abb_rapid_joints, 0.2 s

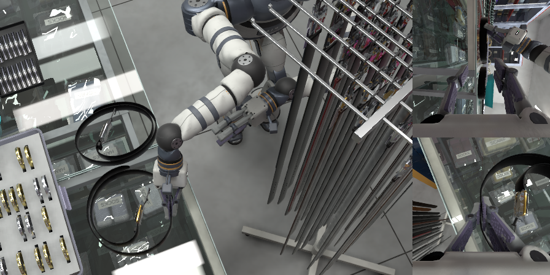R joints 136 -11 -83 86 -84 69 -53, 539 -493 37, 48 -22 -85, -42 -91 0, 3. L joints 83 0 107 99 29 29 118, 388 -287 31, 26 -96 -11, 2 -10 99, 54. Torso joints 355. Camera 1025 -557 1559, -39 14 -91, 36 93 -1
T_ROB_R: MoveAbsJ [135.9,-11.0,-83.5,85.7,-84.5,68.7,-53.4], vmax, fine, tool0;
T_ROB_R: g_MoveTo 2.7;
T_ROB_L: MoveAbsJ [83.2,-0.3,107.0,99.4,28.7,29.0,118.0], vmax, fine, tool0;
T_ROB_L: g_MoveTo 54.1;
Set_torso [354.7];

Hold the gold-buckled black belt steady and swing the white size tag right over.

T_ROB_R: MoveAbsJ [142.6,-9.9,-74.4,85.7,-91.9,61.4,-53.6], vmax, fine, tool0;
T_ROB_R: g_MoveTo 0.0;
T_ROB_L: MoveAbsJ [83.1,-0.3,107.0,99.3,28.7,29.0,118.0], vmax, fine, tool0;
